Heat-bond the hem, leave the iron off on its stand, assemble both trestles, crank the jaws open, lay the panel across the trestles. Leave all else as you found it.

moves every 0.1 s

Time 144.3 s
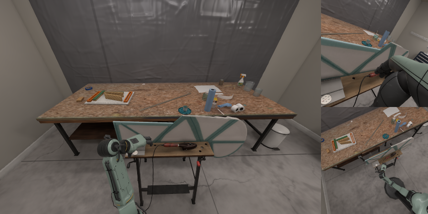C532 R466647363501597524575483564115t519487648i527625649m505626650r484626645e473663278 E479532

hold
E491504
E469514
E438528
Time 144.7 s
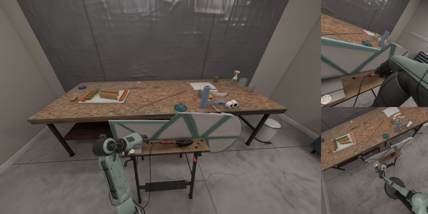C534 R456647360499597525570483569115t519487648i527625649m505626650r484626645e470662276 E475534

E405543
E378556
E361563
E356566
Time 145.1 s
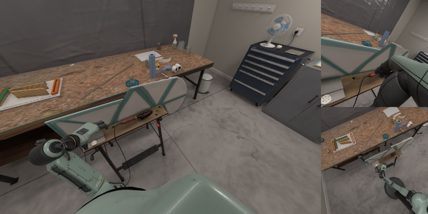C548 R396642323487597521526483595115t519487648i527625649m505626650r484626645e450657257 E445548

E363562
E383553
E412540
E448524
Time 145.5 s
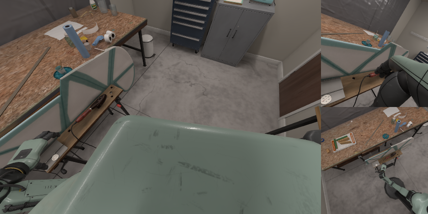C561 R364638266479597512478483596115t519487648i527625649m505626650r484626645e443653233 E417561

hold
hold
hold
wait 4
Ri499500500m500492500r500498500
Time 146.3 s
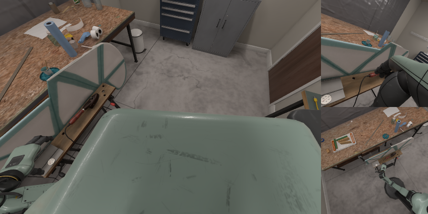C562 R363637260478597511473483595115t519487648i527625649m505626650r484626645e443653231 E414562

Ri496500500m500469494r500477500
Ri494500499m501441472r501439484
Ri494500499m502440447r502428448
Rm502465454r502454439
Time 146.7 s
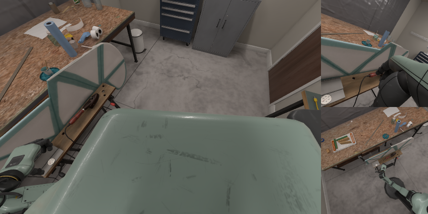C562 R363637260478597511473483595088t519487647i521625648m506564620r485562625e443653231 E414562

Rm501489475r502486456
Rm501497492r501499487
Rm501499494r501500495
hold
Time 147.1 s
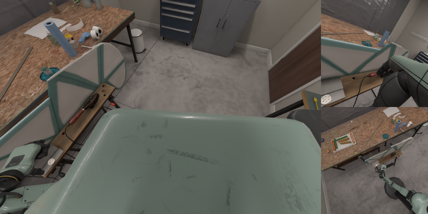C562 R363637260478597511473483595082t519487647i520625648m508552592r487548583e443653231 E414562

hold
B503500504
B508500513
B515500523
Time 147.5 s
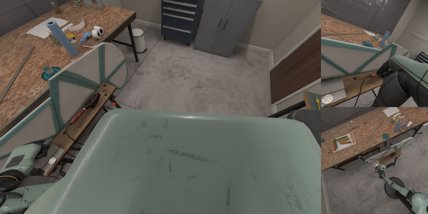C562 R362637260478597511473483595083t519487647i520625648m508553590r487548580e443653231 E414562

R498501499 B521501533
B526501541
B531501547
R500500499 B535502553
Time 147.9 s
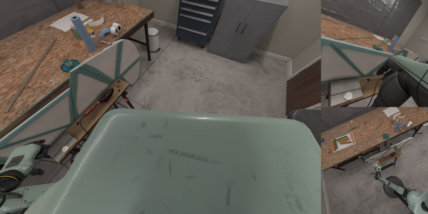C562 R363637259478597511473483595083t519487647i520625648m508553590r487548580e443653231 E414562

B538502559
B540502561
B541502563
R500500499 B541503564
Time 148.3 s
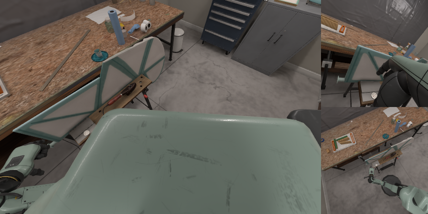C562 R363637259478597511473483595083t519487647i520625648m508553590r487548580e444653231 E414562

B540503563
B538502558
B535502552
R501499501 B532502548
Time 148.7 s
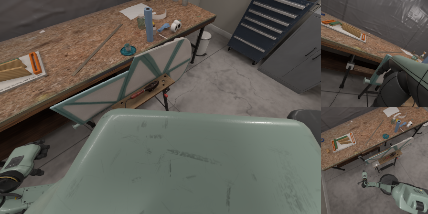C562 R363637259478597511473483595083t519487647i520625648m508553590r487548580e444653231 E414562

B527501541
B521501531
B515501524
R502499501 B509501514
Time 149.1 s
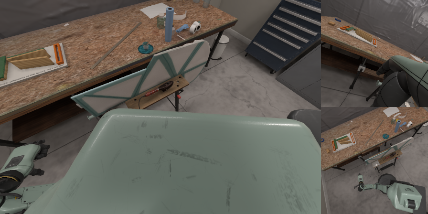C562 R363637259479597512473483595083t519487647i520625648m508553590r487548580e444653231 E414562

B503500506
B497500504
R501499501 B491500509
B485500516
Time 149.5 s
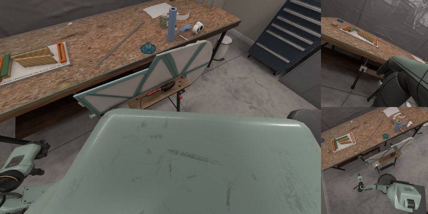C562 R363637260479597511473483595083t519487647i520625648m508553590r487548580e444653231 E414562

B479500523
R501500499 B473500529
R501500499 B468499534
R501499499 B464499539
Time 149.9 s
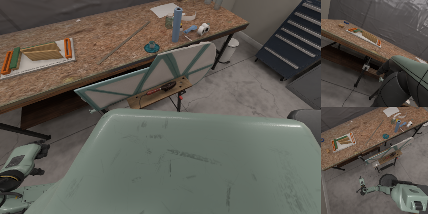C562 R363637259478597511473483595083t519487647i520625648m508553590r487548580e444653231 E414562

B459499542
B455498546
B451498552
B447497554
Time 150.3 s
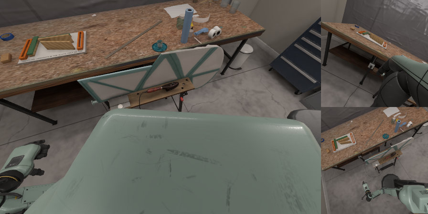C562 R363637259478597511473483595083t519487647i520625648m508553590r487548580e444653231 E414562

B443497557
B441497559
R501499500 B439496561
R500500500 B437496564
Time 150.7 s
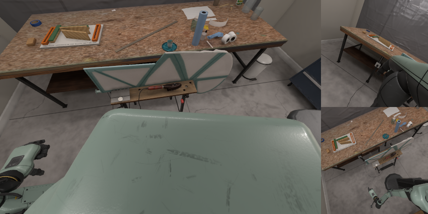C562 R363637259478597511473483595083t519487647i520625648m508553590r487548580e443653231 E414562

B436496564
B435496564
B434496565
B435496565
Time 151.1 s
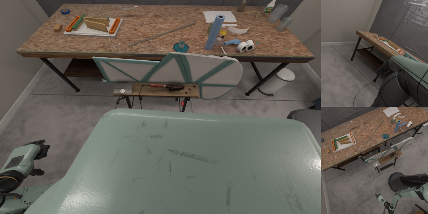C562 R363637259478597512473483595083t519487647i520625648m508553590r487548580e444653231 E414562

B436496564
B437496562
B439496560
B441496558
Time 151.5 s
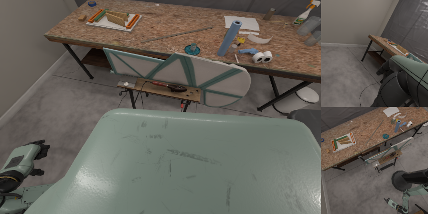C562 R363637259478597512473483595083t519487647i520625648m508553590r487548580e443653231 E414562

B443496554
B447497550
B451497547
B455497544
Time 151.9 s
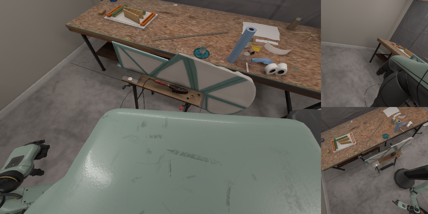C562 R362637259478597512473483595083t519487647i520625648m508553590r487548580e443653231 E414562

B458498540
B463498534
R500500501 B468498531
B474499525
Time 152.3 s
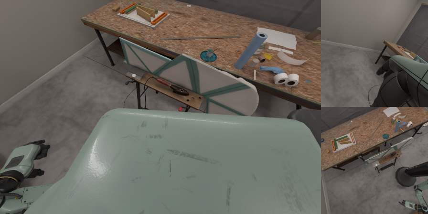C562 R362637259478597512473483595083t519487647i520625648m508553590r487548580e443653231 E414562

R499501501 B480499518
B485499514
R499501502 B490499511
hold
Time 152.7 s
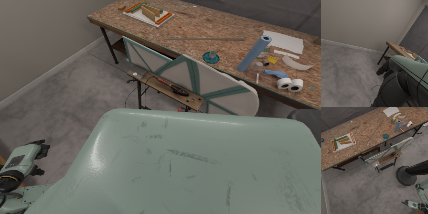C562 R363637260478597511473483595083t519487647i520625648m508553590r487548580e443653231 E414562

B496499499
B490499494
B482499485
B475500475
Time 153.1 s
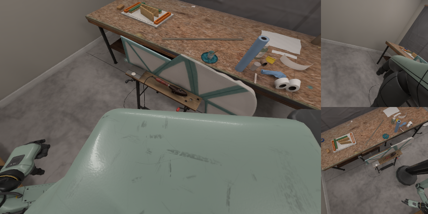C562 R363638260479597511473483595083t519487647i520625648m508553590r487548580e444653231 E414562

B468500466
B461501461
R500500501 B456502454
B450502449
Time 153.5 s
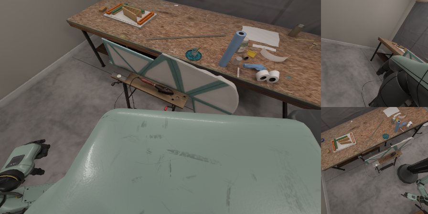C562 R363638260479597511473483595083t519487647i520625648m508553590r487548580e444653231 E414562

B445503447
B442503444
R501499500 B439504443
B438504442
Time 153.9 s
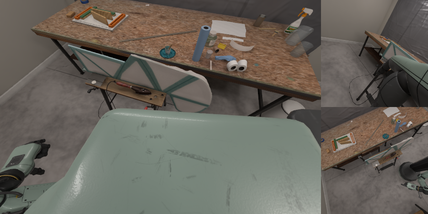C562 R363637260478597511473483595083t519487647i520625648m508553590r487548580e444653231 E414562

B437505442
B437505443
B438504447
B440504450
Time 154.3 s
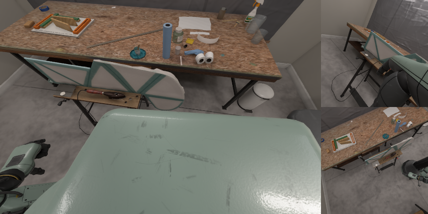C562 R363637260478597511473483595083t519487647i520625648m508553590r487548580e443653231 E414562

B444504452
B448504456
B453503462
R499501499 B458503468
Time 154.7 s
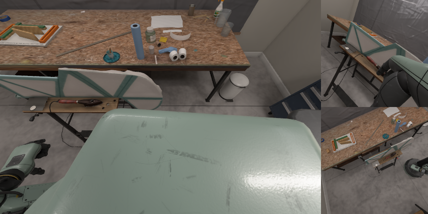C562 R363637260478597511473483595083t519487647i520625648m508553590r487548580e443653231 E414562

B464502472
R499500499 B471502478
B479502484
R498501499 B486501490
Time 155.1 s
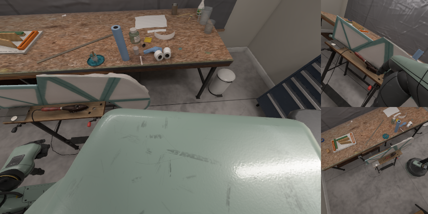C562 R362637260478597511473483595083t519487647i520625648m508553590r487548580e443653231 E414562

hold
hold
hold
hold
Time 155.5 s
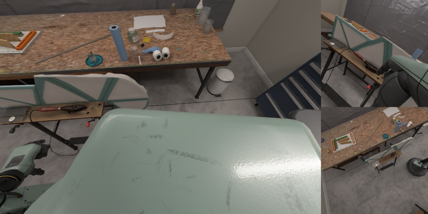C562 R363637260478597511473483595083t519487647i520625648m508553590r487548580e444653231 E414562

hold
hold
hold
hold
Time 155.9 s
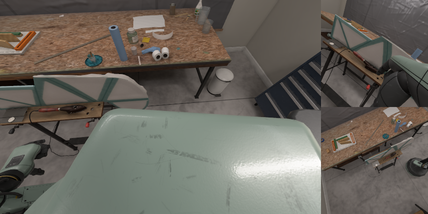C562 R363637260478597511473483595083t519487647i520625648m508553590r487548580e443653231 E414562

B500500500
E503499
E519493
E548481
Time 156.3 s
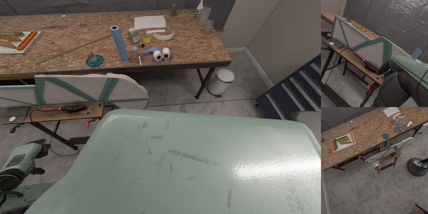C562 R363637262478597512475483595083t519487647i520625648m508553590r487548580e443653232 E415562

E582468
E611456
E630449
E634447
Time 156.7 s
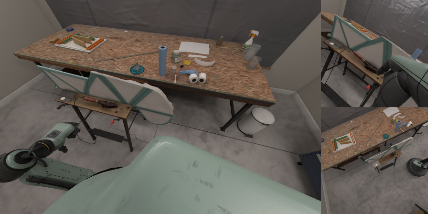C552 R387640313485597520516483597083t519487647i520625648m508553590r487548580e447656253 E439552

E624451
E600461
E565474
hold
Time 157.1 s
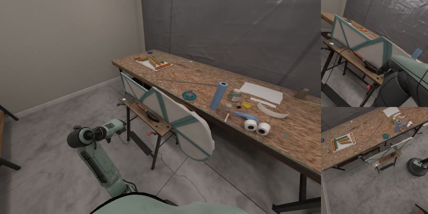C541 R436644353496597524558483579083t519487647i520625648m508553590r487548580e463659272 E466541

hold
hold
hold
hold
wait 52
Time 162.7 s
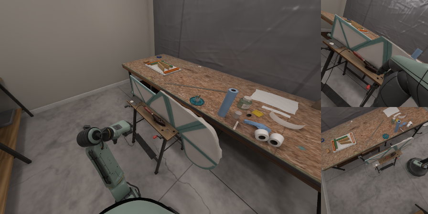C540 R442644356497597524562483577083t519487647i520625648m508553590r487548580e465660273 E469540

R504502505500497498500t500502501i500499501
R508504510500493496500i500496502
R512507515500489493500t500504501
R515508518500486491500t500505501i500490502m500500499r500500499
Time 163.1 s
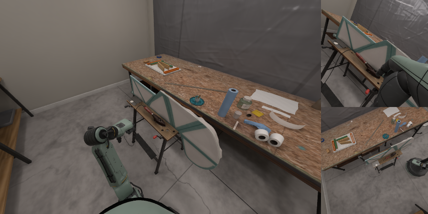C540 R446647361502597524550479584076t520491648i520620650m508553590r487548580e468661273 E469540

R517509520500485491500t500503500i500499500r499500500
R517509521501485491500t500504500i500500499
R517510521501485491500t500505500
R517509520500485491500t500505500i500501498m500500501
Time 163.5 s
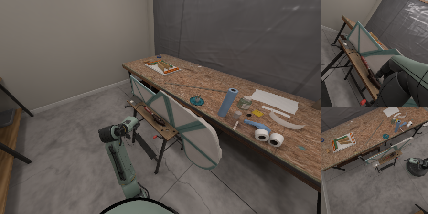C540 R454651370510596524526474593067t520497649i520613652m508553589r486548580e474663272 E469540

R517509520501484491500t500505500i500499498
R517510521501484491500t500505500i500496498
R517510521501485491500t499505500i499499499
R517509521501485491500t499505500i499497500
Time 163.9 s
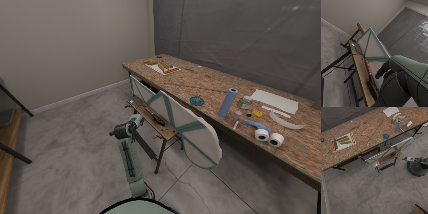C540 R461655379517595528500472596059t519503649i519610650m508553590r486548580e480663273 E469540

R517509520500484491500t500504500i500494500
R517509520500485491500t500504500
R518509521501485491500t500504500i500495500
R518510521501484491500t500505500i500494500
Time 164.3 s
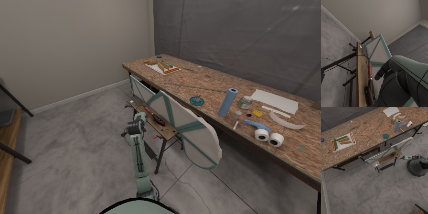C540 R469659389523592532474474593051t519508649i520603650m508553590r486548580e484663275 E469540

R517510520501484491500
R517509520501485491500t500505500i500495500
R518509520500485491500t500507500i500495500
R518509520500485491500t500509500i500495500
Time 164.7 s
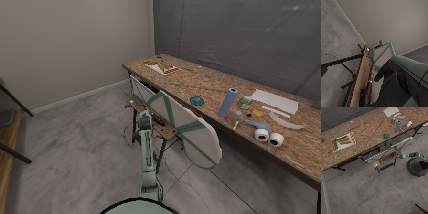C540 R477663398528588538449480584040t519515649i520596650m508553590r486548580e488662279 E469540

R517509520501485491500t500509500i500495500
R517510520500485491500t500504500i500495500
R518509520500485491500t500503500i500495500
R518509520500485491500t500504500i500494500
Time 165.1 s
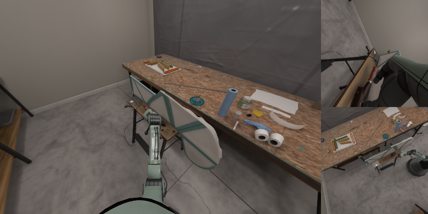C540 R485667407530584545429488569031t519522649i520590650m508553590r486548580e493659285 E469540

R517509519501486491500
R515508517501487492500t500504500i500495500
R511506512500490494500t500504500i500495500
R506503507500494497500t500504500i500495500
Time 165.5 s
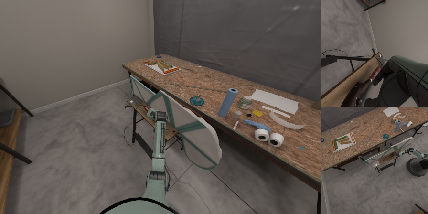C540 R491670414531581551417497556022t519527649i520584650m508553590r486548580e496656292 E469540

Rt500504500i500497500
Rt501506499i501494499m500500498r501500499
Rt500501500i500499500m499500500r501500500
R500500500t500501500i500501500
Rt500499500m500500501
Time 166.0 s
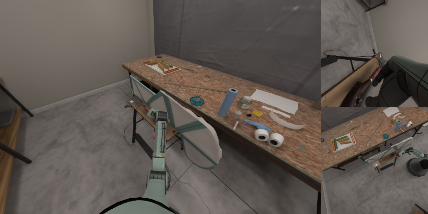C540 R491670414530580551417497555017t520531649i520581650m508552590r487548580e497655292 E469540

R502502501500497499500
R504504503501493499500
R507508505501489499500
R510510506501486499500
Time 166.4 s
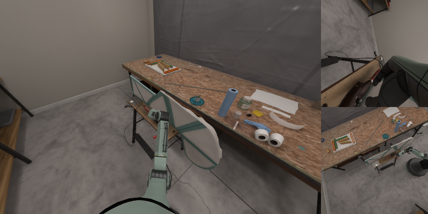C540 R492672416527579555412497547018t520530648i520582650m508553590r487548580e499654294 E469540

R510512506501484499500
R510512506501483499500
R510511507501483499500
R510511507501484499500
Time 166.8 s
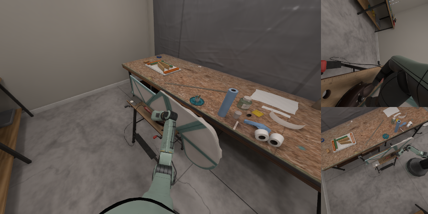C540 R496677419513578561403499523018t520530648i520582650m508553590r487548580e504650299 E469540

R510510506502485499500
R509508505502487499500
R506506503500491499500
R503503502500496500500
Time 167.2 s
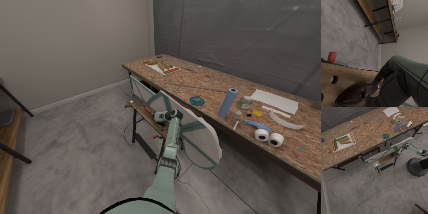C540 R499681421502577564400500504018t520530648i520582650m508553590r487548580e509645304 E469540

R501501501500498500500
hold
hold
hold
R499505504
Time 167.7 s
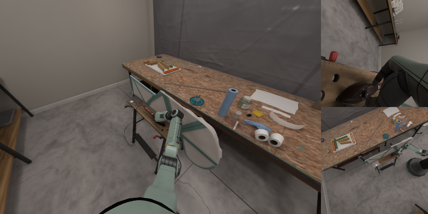C540 R500681422501577564400500502018t520530648i520582650m508553590r487548580e510644305 E469540

R499510508
R500511510
R500510510
R500508507
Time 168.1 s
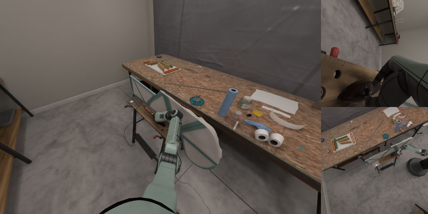C540 R499686426501577564400500502018t520530648i520582650m508553590r487548580e510641308 E469540

R500505504
R500502502
R500501501
hold
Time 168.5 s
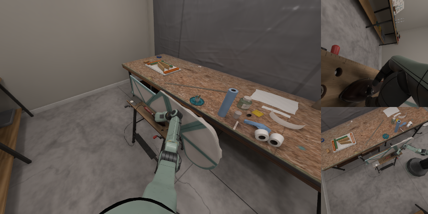C540 R499688427501577564400500502018t520530648i520582650m508553590r487548580e510640310 E469540

Rt500501500i500499500
Rt500504500i500496500
hold
Rt500504500i500496500
Rt499503500i500496500
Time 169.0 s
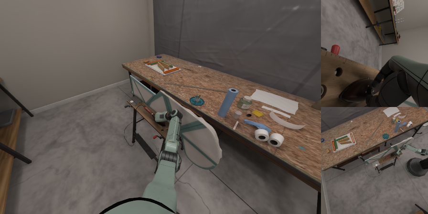C540 R499688427501577564400500502011t520535648i521578650m508552590r487548580e510640310 E469540

Rt499503500i500496500
Rt500503500i501496500
Rt500503500i500496500
Rt500504500i500496500
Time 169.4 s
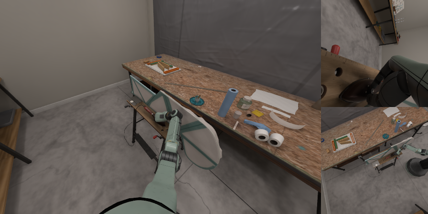C540 R499688427501577564400500502005t519538648i521573650m508552590r487548580e510640310 E469540

Ri500496500
Rt500499500i500499500
Rt501503499i501496499m500500499r500500499
Rt501507498i501493498m500500496r500500497
Rt501510497i502491497r500500496
Rm500500496r500500496
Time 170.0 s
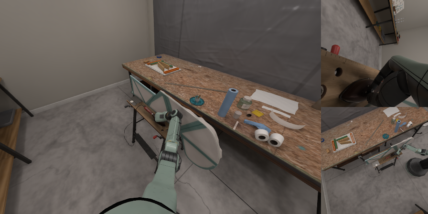C540 R499688427501577564400500502002t520540648i522570650m508553586r487548576e510640310 E469540

Rt501509498i502490497m500500496r500500496
Rm500500496r500500497
Rm500500496r500500497
Ri501491497m500500496r500501497
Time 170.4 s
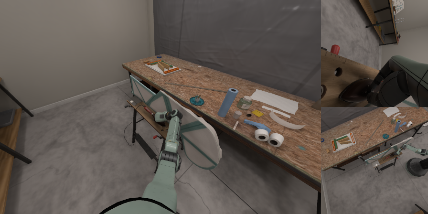C540 R499688427501577564400500502002t520540648i522570650m508553581r487548572e510640310 E469540

R500500500500501500500
R500500500500503500500m500500497r500501497
R499500500499506500500
R498500500499511501500m500501497r499501498
